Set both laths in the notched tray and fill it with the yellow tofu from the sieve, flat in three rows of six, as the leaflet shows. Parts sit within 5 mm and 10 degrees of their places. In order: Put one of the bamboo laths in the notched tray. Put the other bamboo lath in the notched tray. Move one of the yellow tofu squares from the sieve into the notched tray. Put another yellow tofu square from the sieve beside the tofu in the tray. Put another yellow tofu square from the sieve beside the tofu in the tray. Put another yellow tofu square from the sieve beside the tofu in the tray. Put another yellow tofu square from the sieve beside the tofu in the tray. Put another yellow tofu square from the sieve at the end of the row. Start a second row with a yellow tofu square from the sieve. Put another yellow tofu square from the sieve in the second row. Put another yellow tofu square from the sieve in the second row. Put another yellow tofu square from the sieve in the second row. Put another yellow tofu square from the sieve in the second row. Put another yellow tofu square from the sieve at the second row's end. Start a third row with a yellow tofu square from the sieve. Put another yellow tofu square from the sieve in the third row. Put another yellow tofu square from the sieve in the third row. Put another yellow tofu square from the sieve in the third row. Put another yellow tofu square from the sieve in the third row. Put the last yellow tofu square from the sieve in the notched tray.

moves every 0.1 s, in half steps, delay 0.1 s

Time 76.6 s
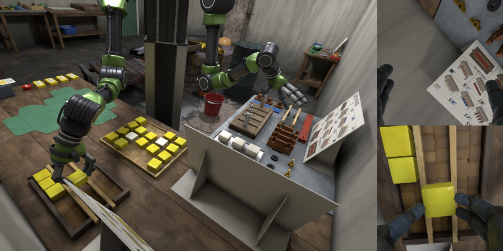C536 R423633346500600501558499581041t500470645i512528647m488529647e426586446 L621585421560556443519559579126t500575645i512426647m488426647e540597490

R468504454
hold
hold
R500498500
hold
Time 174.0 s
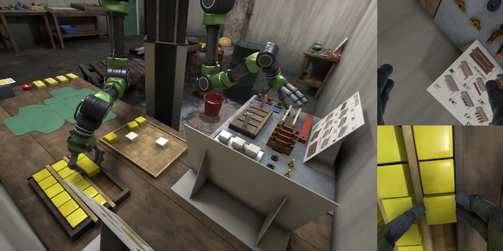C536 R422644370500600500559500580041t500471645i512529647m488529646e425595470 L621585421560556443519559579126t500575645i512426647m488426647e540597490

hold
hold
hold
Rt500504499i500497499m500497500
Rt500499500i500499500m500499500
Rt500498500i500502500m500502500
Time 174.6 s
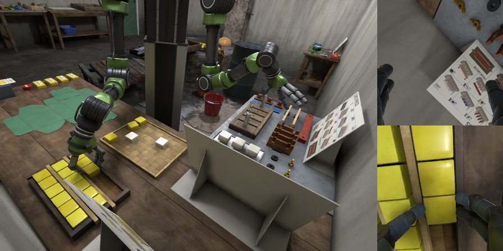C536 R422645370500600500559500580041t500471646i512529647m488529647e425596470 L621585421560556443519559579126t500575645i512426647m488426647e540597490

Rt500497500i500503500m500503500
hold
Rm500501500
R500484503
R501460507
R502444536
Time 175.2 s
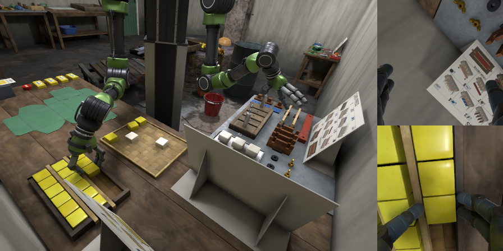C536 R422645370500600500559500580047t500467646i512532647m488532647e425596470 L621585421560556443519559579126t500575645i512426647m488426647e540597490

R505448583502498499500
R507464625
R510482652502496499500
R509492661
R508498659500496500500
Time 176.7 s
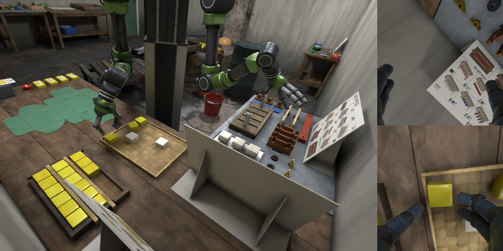C536 R426636417500600500557500582048t500467646i512532647m488532647e418594515 L621585421560556443519559579126t500575645i512426647m488426647e540597490

R498536504
R498544504
R500542503
R500532503
R500524503500500500500
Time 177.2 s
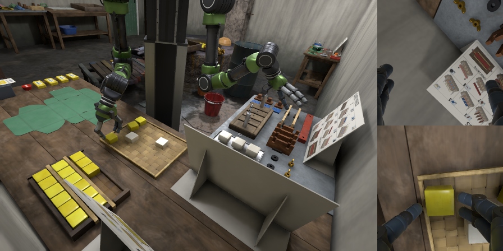C536 R426643418500600500556500583050t500466645i512533647m488533647e418594516 L621585421560556443519559579126t500575645i512426647m488426647e540597490

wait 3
R498500501
hold
hold
Rt500505500i500495500m500495500
hold
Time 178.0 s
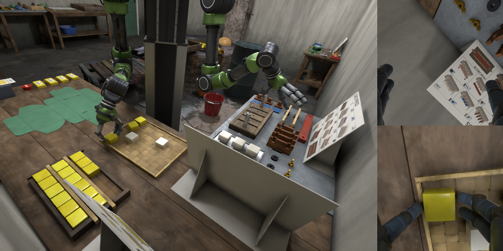C536 R426646418500600500556500583050t500466645i512533647m488533647e417594517 L621585421560556443519559579126t500575645i512426647m488426647e540597490

Rt500505500i500494500m500495500
Rt500501500i500498500m500495500
Ri500499500m500495500
Rt500504499i500497499m500498499
Rt500508498i500494498m500497499
hold
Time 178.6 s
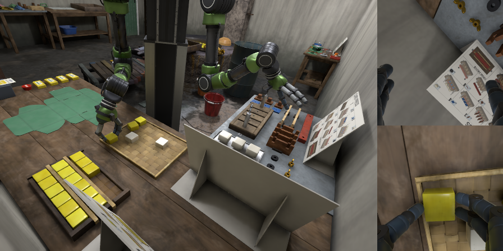C536 R426646418500600500556500583042t500469646i512529647m488528647e417594516 L621585421560556443519559579126t500575645i512426647m488426647e540597490

R498484501m500496499
R500458503m500495499
R502438480
R507430444500502500500
R512444400
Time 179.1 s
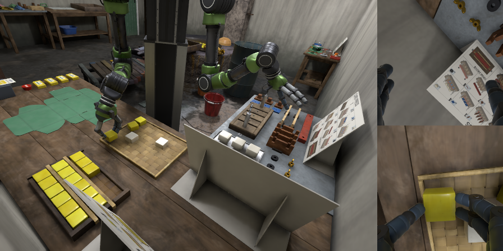C536 R426640417500600500556500583041t500470645i512529646m488528647e418594516 L621585421560556443519559579126t500575645i512426647m488426647e540597490

R517466369
R520486351500502500500
R520494346500504500500
R520498346
R519500350
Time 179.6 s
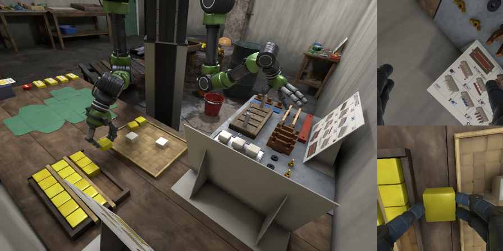C536 R429634391500600501558499582041t500470645i512529646m488528647e424598487 L621585421560556443519559579126t500575645i512426647m488426647e540597490

R516502365497502500500
R511504390
R507504425497502500500
R504502462
hold
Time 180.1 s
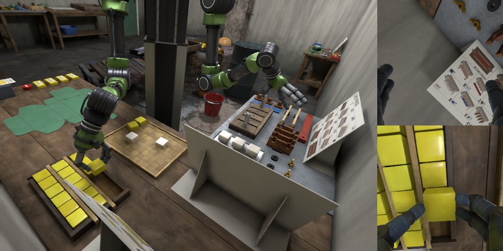C536 R433634363500600501559499581041t500470645i512529646m488528647e428593461 L621585421560556443519559579126t500575645i512426647m488426647e540597490

hold
hold
R498498501
R498500501
R498510501
R498522501
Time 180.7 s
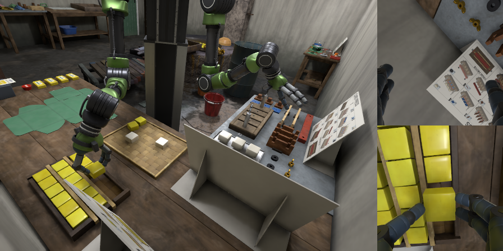C536 R433635362500600500559500580041t500470645i512529646m488528647e428593460 L621585421560556443519559579126t500575645i512426647m488426647e540597490

R498534504
R498538504
R498538504
R498534504
R498526504
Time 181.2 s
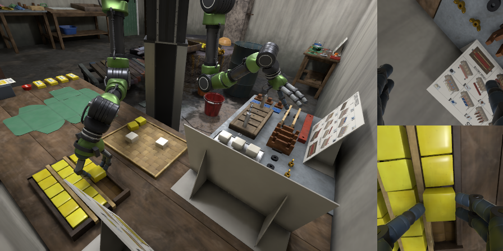C536 R433641362500600500559500580041t500470645i512529646m488528647e428593461 L621585421560556443519559579126t500575645i512426647m488426647e540597490

R498520504
hold
R498504501
hold
hold
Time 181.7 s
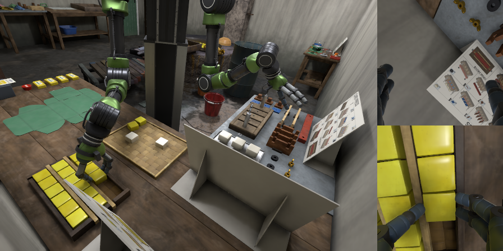C536 R433645362500600500559500580041t500470645i512529646m488528647e428593461 L621585421560556443519559579126t500575645i512426647m488426647e540597490

Rt500505499i500496499m500496499
Rt500502500i500499500m500499500
Rt500499500i500501500m500501500
Rt500498500i500502500m500502500
Rt500498500m500502500
hold
R500496503
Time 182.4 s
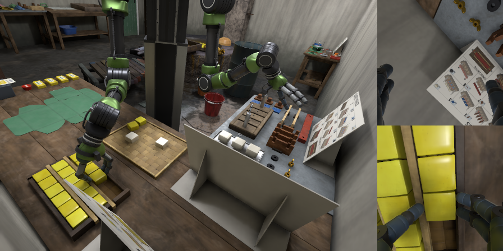C536 R433645362500600500559500580045t500468645i512531647m488530647e428593461 L621585421560556443519559579126t500575645i512426647m488426647e540597490

R501474504
R502452514m500501500
R508444549500504500500i500501500
R512454590500508500500
R516472626501512502500
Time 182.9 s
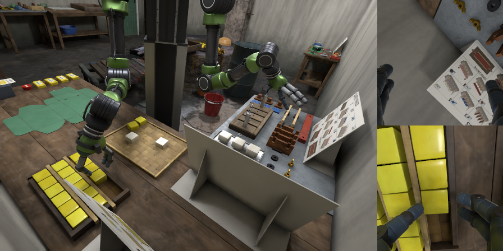C536 R433638366500600500560500580046t500468645i512531647m488531647e428594463 L621585421560556443519559579126t500575645i512426647m488426647e540597490

R520484643501514502500
R521494651502514499500
R521498651502514499500t500499500
R520500652502514499500
R520500652503514500500
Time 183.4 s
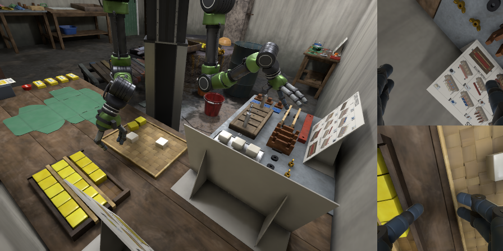C536 R438636396500600500568500574047t500467645i512532647m488531647e424598487 L621585421560556443519559579126t500575645i512426647m488426647e540597490

R520500652503514500500
R521500651503514500500
R518500648502514499500
R518502640502514499500
R515502619502512499500
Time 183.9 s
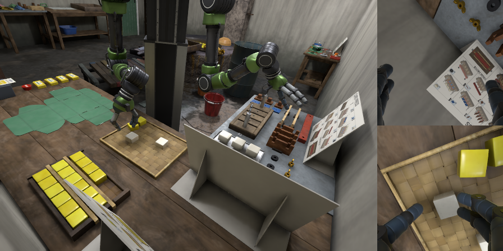C536 R443635428500600500575500566047t500467645i512532647m488531647e412595510 L621585421560556443519559579126t500575645i512426647m488426647e540597490

R511502593501510502500
R507502557
hold
hold
R500500503502500499500
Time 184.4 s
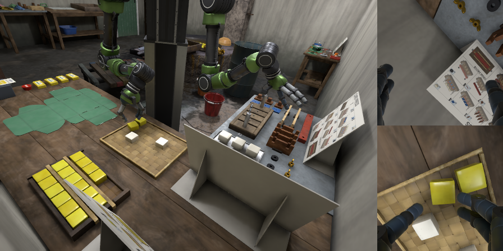C536 R445636443499600500578501562047t500467645i512532647m488531647e399591515 L621585421560556443519559579126t500575645i512426647m488426647e540597490

hold
hold
R497516500t500498500i500502500m500502500
R496532498500500497500
R497540500
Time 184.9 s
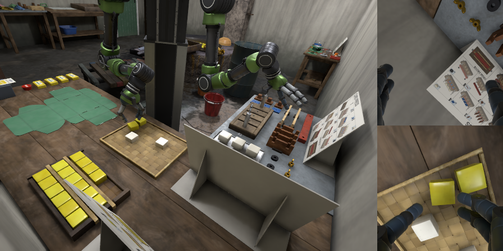C536 R445637443500600500578500562049t500466645i512532646m488532647e399591515 L621585421560556443519559579126t500575645i512426647m488426647e540597490

R498534501
R498524501
R500514500
R495506497
R489502493
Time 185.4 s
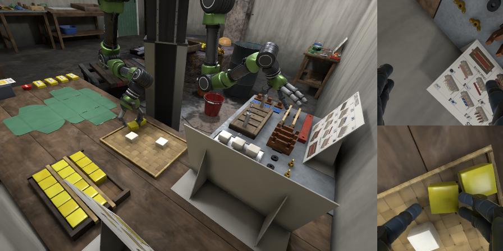C536 R444643443501600501578499562051t500465645i512533646m488533647e399591516 L621585421560556443519559579126t500575645i512426647m488426647e540597490

R485500489
R485498489
R489492493
R496486498
R504478505
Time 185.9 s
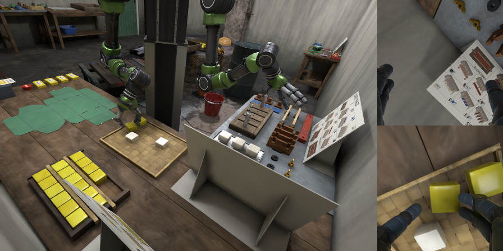C536 R442643441501600501578499562051t500465645i512534646m488533647e401591518 L621585421560556443519559579126t500575645i512426647m488426647e540597490

R509476511
R509482511
R505490506
hold
hold
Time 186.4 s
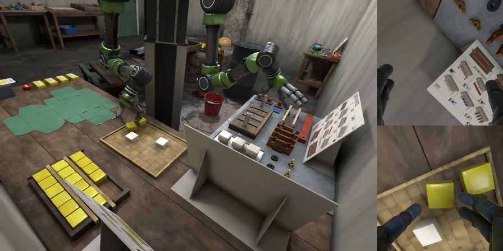C536 R443639442501600500578499562051t500465645i512534646m488533647e400591517 L621585421560556443519559579126t500575645i512426647m488426647e540597490

hold
R498512501498502501500
R496524501498506501500
R496530501
R497528500
R498522501
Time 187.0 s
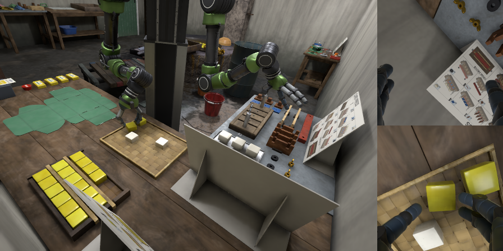C536 R443642442500600500580500560051t500465645i512534646m488533647e400591517 L621585421560556443519559579126t500575645i512426647m488426647e540597490

R500514500
R500508503
hold
hold
hold
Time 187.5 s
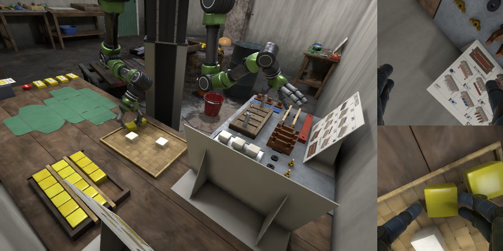C536 R443645442500600500580500560051t500465645i512534646m488533647e400591517 L621585421560556443519559579126t500575645i512426647m488426647e540597490

Rt500504500i500496500m500496500
Rt500505500i500495500m500495500
Ri500495500m500495500
Rt500505500i500495500m500495500
Rt500499500i500499500m500498500
Rt500503499i500498499m500498499
Rt500506499i500496499m500495499
Rt500507499
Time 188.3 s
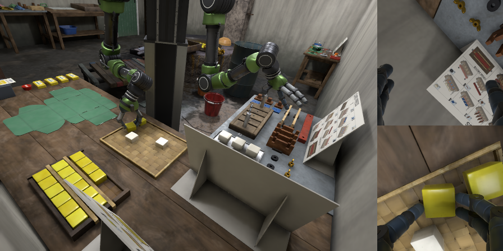C536 R443645442500600500580500560042t500469645i512529646m488528647e400591517 L621585421560556443519559579126t500575645i512426647m488426647e540597490

R500494500t500507499i500495499m500495499
R500470500
R499444493
R500432457500496500500
R501436415500492500500
R503458374501488502500
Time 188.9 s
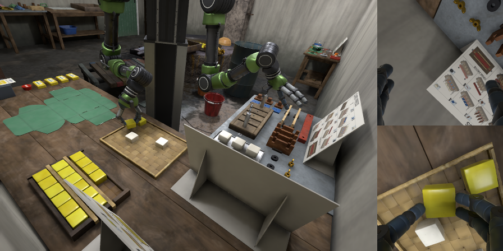C536 R443638440500600500580500560041t500471645i512529646m488528647e402592516 L621585421560556443519559579126t500575645i512426647m488426647e540597490

R501478351500486503500
R500492340498484501500
R500496337498484501500
R498498335497484500500
R501498336497484500500
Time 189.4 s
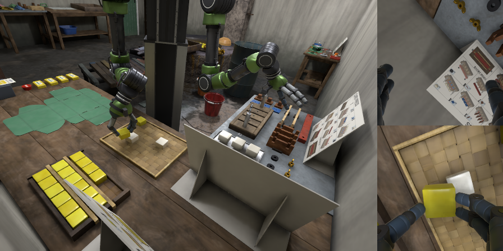C536 R443633409500600501573499568041t500471645i512529646m488528647e420598497 L621585421560556443519559579126t500575645i512426647m488426647e540597490

R501498336497484500500
R503500337497484500500
R502500340498484501500
R503502347497486500500
R501504370497488500500
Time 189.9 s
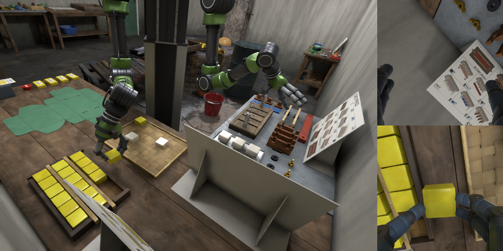C536 R443633374500600501565500576041t500471645i512529646m488528647e430595468 L621585421560556443519559579126t500575645i512426647m488426647e540597490

R502506398499490498500
R500504439
hold
hold
hold
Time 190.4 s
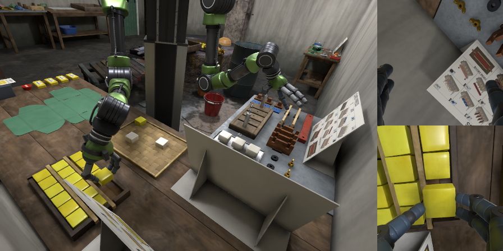C536 R444634354500600501560499580041t500471645i512529646m488528647e433588451 L621585421560556443519559579126t500575645i512426647m488426647e540597490

R500500503
hold
hold
hold
R500500503
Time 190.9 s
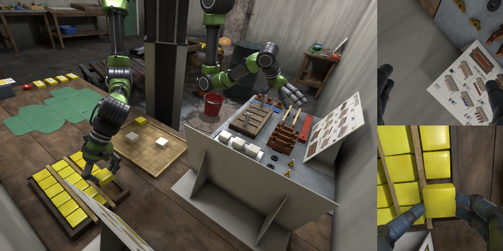C536 R444635354500600501560500580041t500471645i512529646m488528647e433588451 L621585421560556443519559579126t500575645i512426647m488426647e540597490

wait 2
R498510501498498501500
R497522503
R498534504
R498538504
R498538504499500498500
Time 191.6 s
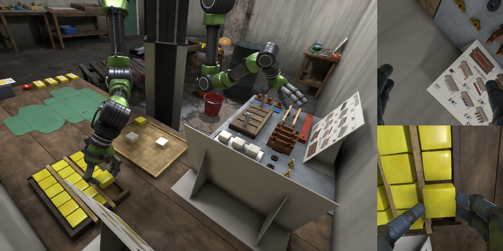C536 R444639354499600500559500581041t500471645i512529646m488528647e433589452 L621585421560556443519559579126t500575645i512426647m488426647e540597490

R497534505
R495526504
R497518503
R498510501
hold
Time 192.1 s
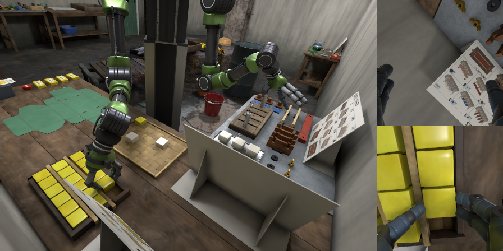C536 R443645354500600500559500581041t500471645i512529646m488528647e433589453 L621585421560556443519559579126t500575645i512426647m488426647e540597490

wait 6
Rt500503500i500497500m500497500
Rt500501500i500499500m500499500
Rt500499500i500502500m500502500
R498498501t500498500i500503500m500503500
Ri500502500m500502500
hold
R498484504
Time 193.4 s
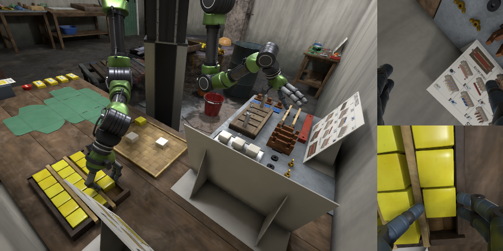C536 R443645354500600500559500581045t500469646i512531647m488531647e433589453 L621585421560556443519559579126t500575645i512426647m488426647e540597490

R499458508
R502444536m500501500
R507448581t500499500
R507464625
R511480651
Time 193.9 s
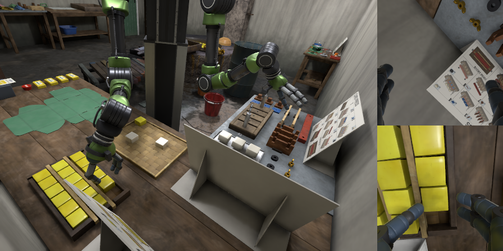C536 R444638359500600499559501581046t500468646i512531647m488532647e432591457 L621585421560556443519559579126t500575645i512426647m488426647e540597490

R509492661
R510498665503502500500
R510500665
R512500664
R512500664
